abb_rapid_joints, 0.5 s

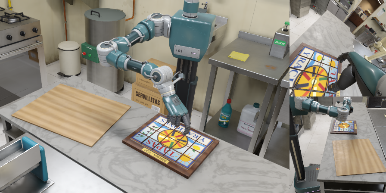R joints 77 26 -82 98 70 -57 13, 536 98 135, 0 1 -100, 51 86 1, 85, tips 15 -3 124, 24 97 125, 6 97 125, -10 40 66, -21 39 60. Torso joints 764. Base. Camera 1572 273 897, -82 -26 -52, -34 94 6
MoveAbsJ [76.5,25.7,-81.8,97.5,70.0,-57.0,13.3], vmax, fine, tool0;
g_MoveTo 85.2;
Set_thumb [15.0,-3.4,124.4];
Set_index [23.6,96.8,125.3];
Set_middle [6.3,96.7,125.1];
Set_ring [-10.0,40.1,66.0];
Set_little [-21.4,38.7,59.5];
Set_torso [764.2];
Set_base [0.0,0.0,0.0];

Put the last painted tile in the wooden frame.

MoveAbsJ [83.3,35.5,-77.8,105.3,70.5,-65.6,27.1], vmax, fine, tool0;
g_MoveTo 84.7;
Set_thumb [15.0,-3.3,124.4];
Set_index [23.6,97.0,125.3];
Set_middle [6.3,96.9,125.1];
Set_ring [-10.0,39.9,65.9];
Set_little [-21.0,38.8,59.4];
